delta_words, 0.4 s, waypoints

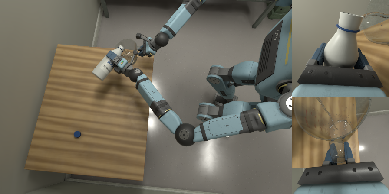R -34 996 601, -67 74 1, 1 0 100, 22. L -192 909 514, -79 0 61, 5 100 6, 73. Camera 1087, 0 95 30, 100 0 0

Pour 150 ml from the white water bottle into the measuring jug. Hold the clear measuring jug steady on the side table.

R near 1 cw 1 close 8 L right 1 up 3 tipnear 1 tipleft 1 close 8
